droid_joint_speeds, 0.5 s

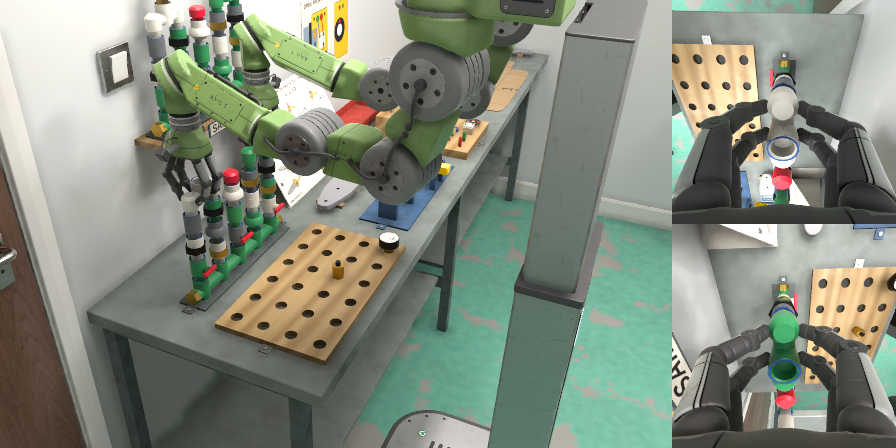R joints -8 19 56 36 124 143 -49, 603 -127 253, 0 0 -100, -100 0 0, 26, tips 19 -21 145, 18 22 145, -18 22 145, -18 -22 145. L joints -7 18 59 31 53 -138 -120, 604 133 244, 0 0 -100, 100 0 0, 26, tips 18 19 145, 18 -23 146, -18 -23 146, -18 21 146. Torso joints 786. Base. Camera -179 1073 904, 37 -76 -53, -90 -44 0

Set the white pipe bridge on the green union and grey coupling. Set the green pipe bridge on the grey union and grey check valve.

[0.00, -0.01, -0.03, 0.02, 0.02, -0.02, 0.02, 0.91, 0.000, 0.000, 0.000, 0.000, 0.000, 0.000, 0.000, 0.000, 0.000, 0.000, 0.000, 0.000, 0.00, -0.01, 0.01, 0.05, 0.06, -0.07, 0.05, 0.91, 0.000, 0.000, 0.000, 0.000, 0.000, 0.000, 0.000, 0.000, 0.000, 0.000, 0.000, 0.000, -0.008, 0.000, 0.000, 0.000]
